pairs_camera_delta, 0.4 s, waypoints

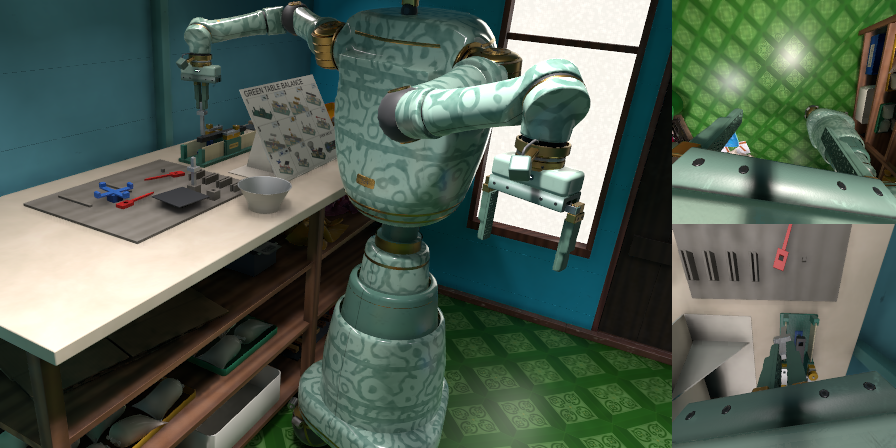R -411 -365 1812, -6 92 40, -97 -14 19, 9. L 260 30 829, -7 92 39, -67 -34 66, 110. Base. Camera 603, 7 -92 -39

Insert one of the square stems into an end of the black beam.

R: position x=-19 y=-13 z=+59 rotation rx=-0.1 ry=+13.4 rz=+5.5 grip=-9 | L: position x=+0 y=+0 z=+0 | base forward=+0 left=+0 turn_left=+0.0
